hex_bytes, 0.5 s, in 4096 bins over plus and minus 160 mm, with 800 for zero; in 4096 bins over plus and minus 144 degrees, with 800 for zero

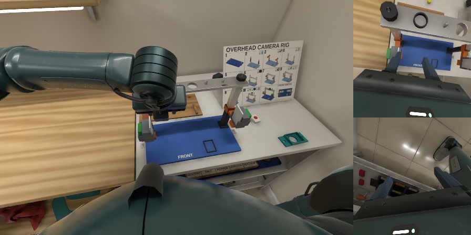R 335 896 82, 1 100 1, -65 1 -76, 110. L -41 296 286, -5 87 50, 99 0 10, 56. Base. Head -9 49. Camera 1326, 0 75 66, 100 0 0

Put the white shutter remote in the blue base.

8008008008008008000008008008008008008007E689548D7B0800800
